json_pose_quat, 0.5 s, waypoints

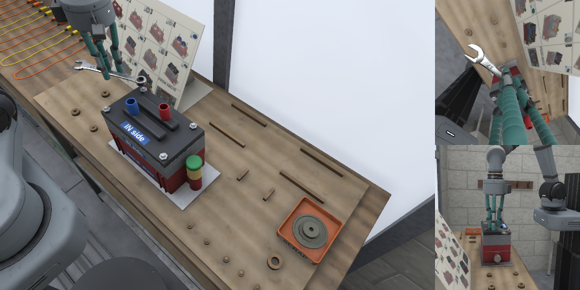R 432 225 1069, 0 0 -100, 94 33 0, 27. Base. Camera 155 -365 1560, 46 37 -81, 65 -76 2
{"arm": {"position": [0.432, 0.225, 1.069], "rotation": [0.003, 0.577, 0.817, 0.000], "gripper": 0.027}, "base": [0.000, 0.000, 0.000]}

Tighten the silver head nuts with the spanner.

{"arm": {"position": [0.432, 0.226, 1.052], "rotation": [0.002, 0.564, 0.826, 0.003], "gripper": 0.001}}
